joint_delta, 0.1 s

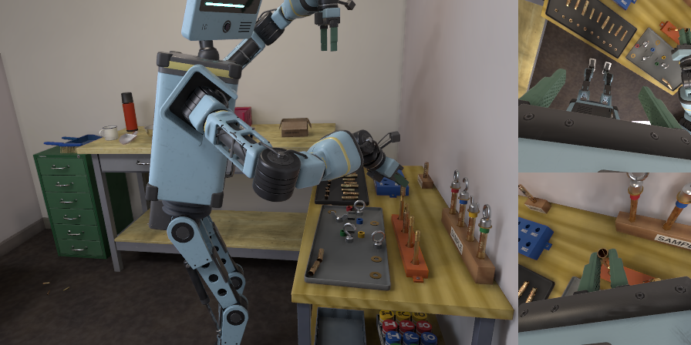R joints 61 58 -56 106 42 -49 36, 583 -301 148, 74 19 -65, 25 -97 0, 14. L joints 143 4 -94 55 125 -111 56, 453 26 536, 1 0 -100, 0 -100 0, 110. Torso joints 497. Base. Camera 71 -1334 558, 8 95 -31, 99 -10 -6

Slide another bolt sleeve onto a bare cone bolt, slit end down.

R489496498493489511502494 L500500500499500500500500 B500500500
